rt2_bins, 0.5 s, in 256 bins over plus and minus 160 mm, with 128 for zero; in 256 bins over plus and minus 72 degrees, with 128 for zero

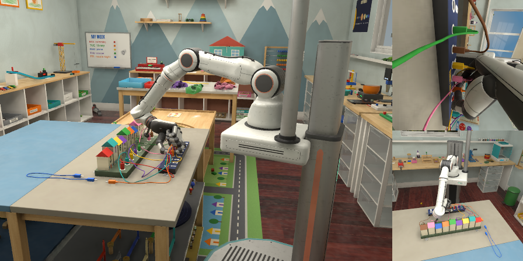R 470 49 800, -51 65 -56, -82 -56 10, 0, tips 22 52 153, 26 80 157, 10 64 89, -14 61 79, -31 59 72. Base. Camera -274 1303 1338, 43 -86 -28, -89 -45 2

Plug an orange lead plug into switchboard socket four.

0 129 128 126 128 128 128 255 128 129 127 128 127 127 128 128 128 128 128 128 128 128 128 128 128 128
